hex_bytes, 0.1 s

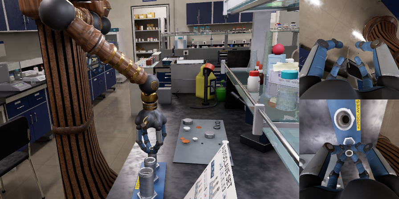R -12 495 971, 0 100 0, -52 0 86, 24, tips 0 -22 179, 21 0 179, 0 22 179, -22 0 179. L -484 322 2149, 0 100 0, 92 0 -38, 60, tips 0 40 179, 39 0 178, 0 -39 178, -39 0 178. Base. Camera 606, -1 27 96, 100 4 0

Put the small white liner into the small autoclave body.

8048007FA7FF7FF7F5DCC8007F18028178008058008108027F1800802800800800800800800B22800800800800800800800800800800800800800800800
